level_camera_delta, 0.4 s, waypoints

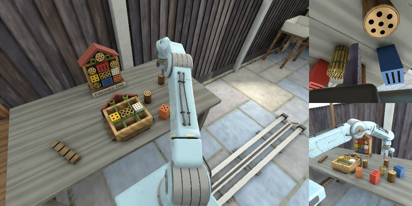R 57 604 818, 0 100 0, 22 0 98, 64. Base. Camera 716, 0 74 67, 100 0 0

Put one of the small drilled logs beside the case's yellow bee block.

R488533510500500501500 B500500500
